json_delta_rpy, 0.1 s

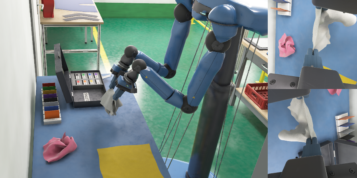R 494 -96 215, 46 14 -88, 88 1 47, 2. L 493 17 215, 47 -14 -87, -88 -1 -47, 2. Base. Camera 792 1426 1102, -23 -83 -50, -97 23 8

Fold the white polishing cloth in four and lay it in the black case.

{"right": {"grip": 0.00}, "left": {"grip": 0.00}}
